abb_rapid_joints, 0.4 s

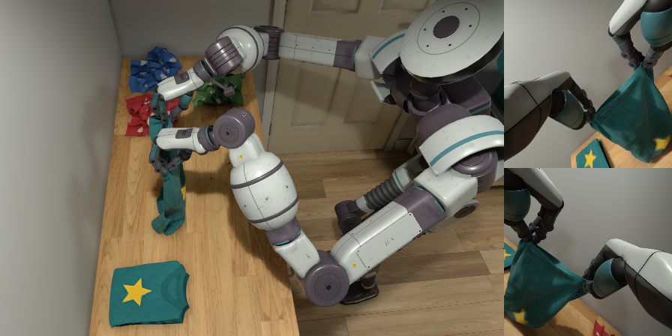R joints 99 42 -52 110 40 -82 45, 830 -149 1156, 32 0 -95, 94 13 32, 0, tips 21 46 153, 29 63 155, 7 61 154. L joints 90 21 -38 105 28 -90 27, 843 28 1155, 33 0 -94, -90 29 -32, 0, tips 22 -50 153, 32 -63 154, 4 -59 153. Torso joints 425. Base. Camera 801 720 2019, -17 -59 -79, -98 20 5
T_ROB_R: MoveAbsJ [99.4,42.1,-52.0,110.0,40.3,-82.2,45.1], vmax, fine, tool0;
T_ROB_R: g_MoveTo 0.0;
T_ROB_R: Set_thumb [20.7,46.1,153.2];
T_ROB_R: Set_index [29.3,62.7,154.9];
T_ROB_R: Set_middle [7.4,60.9,154.1];
T_ROB_L: MoveAbsJ [90.3,20.9,-38.2,104.8,28.5,-90.1,27.5], vmax, fine, tool0;
T_ROB_L: g_MoveTo 0.0;
T_ROB_L: Set_thumb [21.5,-49.6,152.7];
T_ROB_L: Set_index [31.8,-63.2,154.4];
T_ROB_L: Set_middle [4.4,-59.0,153.4];
Set_torso [425.3];
Set_base [0.0,0.0,0.0];

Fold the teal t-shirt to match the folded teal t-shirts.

T_ROB_R: MoveAbsJ [101.6,41.3,-51.8,108.3,37.4,-79.6,44.3], vmax, fine, tool0;
T_ROB_R: g_MoveTo 0.1;
T_ROB_R: Set_thumb [26.1,81.2,137.1];
T_ROB_R: Set_index [28.6,38.8,143.6];
T_ROB_R: Set_middle [7.1,49.8,147.8];
T_ROB_L: MoveAbsJ [92.5,20.4,-38.1,103.3,25.8,-86.4,26.2], vmax, fine, tool0;
T_ROB_L: g_MoveTo 0.6;
T_ROB_L: Set_thumb [25.4,-82.3,136.8];
T_ROB_L: Set_index [28.5,-41.3,143.2];
T_ROB_L: Set_middle [6.9,-48.8,147.5];
